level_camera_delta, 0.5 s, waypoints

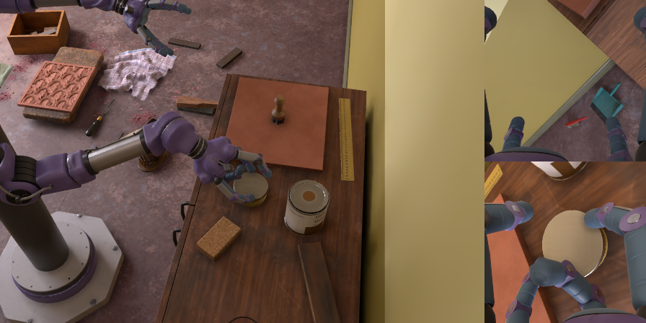R 30 1105 785, 70 71 -5, -71 70 4, 19, tips 0 -64 179, 48 -3 181, 0 -25 114, -49 1 181. L -216 1057 1382, 91 32 -26, -29 6 -95, 195, tips 0 110 179, 110 0 179, 0 -110 179, -110 0 179. Camera 1960, 1 79 61, 100 -1 0

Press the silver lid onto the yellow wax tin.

R496522501501500500500i488503497m500500500r511502498 L500500500
